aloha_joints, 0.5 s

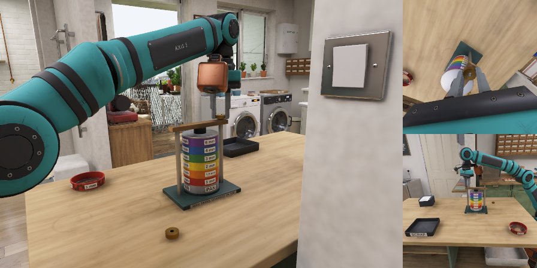R joints 3 34 40 0 106 153, 947 -43 222, 0 0 -100, 42 -91 0, 27. Base. Camera 324 -435 342, 78 58 -23, 59 -81 -2
[0.048, 0.591, 0.704, -0.002, 1.845, 2.665, 0.24, 0.000, 0.000, 0.000]

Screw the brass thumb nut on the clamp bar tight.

[0.049, 0.589, 0.706, 0.001, 1.842, 1.549, 0.38, 0.000, 0.000, 0.000]
